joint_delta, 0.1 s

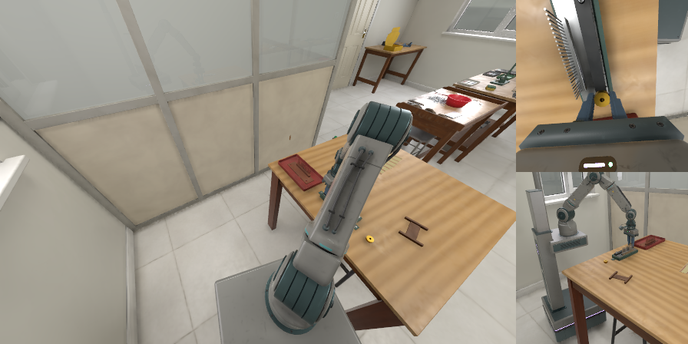R joints 51 41 5 103 -5 36 -49, 406 -375 831, 0 1 -100, -10 100 1, 27. Torso joints 501. Base. Camera 0 127 1514, 67 -21 -71, -30 -96 0

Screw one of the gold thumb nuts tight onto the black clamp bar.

R441503421497587502739473 B500500500
